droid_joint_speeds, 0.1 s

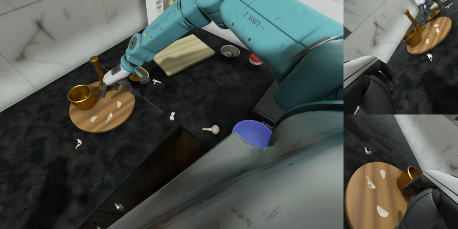R joints 99 23 -140 70 0 19 95, 570 -128 70, 5 7 -100, 47 88 9, 72, tips 15 -12 123, 15 106 124, 6 44 74. L joints 45 80 -71 133 25 -37 53, 395 257 121, 16 -7 -98, -88 43 -18, 18, tips 17 -24 106, 17 -70 108, 6 -44 74. Torso joints 361. Base. Head -37 57. Camera 106 -42 583, 43 -32 -84, -60 -80 0

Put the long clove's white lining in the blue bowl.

[-0.30, -0.34, -0.03, -0.53, -0.22, 0.23, 0.16, 0.38, 0.000, 0.075, 0.010, 0.000, -0.044, 0.010, 0.000, 0.000, 0.000, 0.00, 0.00, 0.00, -0.02, 0.01, 0.02, -0.01, 0.81, 0.000, 0.000, 0.000, 0.000, 0.000, 0.000, 0.000, 0.000, 0.000, 0.002, 0.000, 0.000, 0.00, 0.00, 0.00]
